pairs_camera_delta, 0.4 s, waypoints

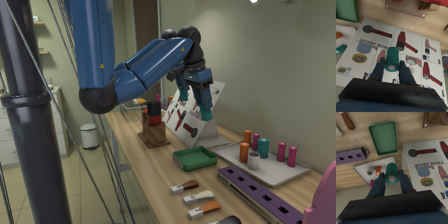R 127 -30 730, 28 87 39, -41 -26 87, 39. L 73 -111 960, 30 90 32, -40 -19 90, 39. Base. Camera 377, -3 -96 -26

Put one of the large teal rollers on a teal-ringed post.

R: position x=+0 y=+0 z=+1 rotation rx=-0.1 ry=+0.0 rz=+0.0 grip=-3 | L: position x=+0 y=+0 z=+1 rotation rx=-0.1 ry=+0.0 rz=+0.0 grip=-4 | base forward=+12 left=+120 turn_left=+4.4
